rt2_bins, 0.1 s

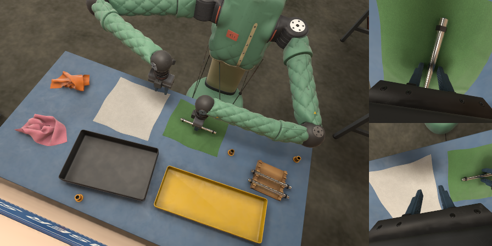R 600 -276 143, 0 0 -100, -1 100 0, 40. L 643 -50 13, 0 -1 -100, 100 -2 0, 34. Base. Camera 1199 -26 1089, -45 -8 -89, -35 93 9

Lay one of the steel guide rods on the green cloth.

0 128 128 128 128 128 128 162 128 128 132 128 128 128 175 128 128 128
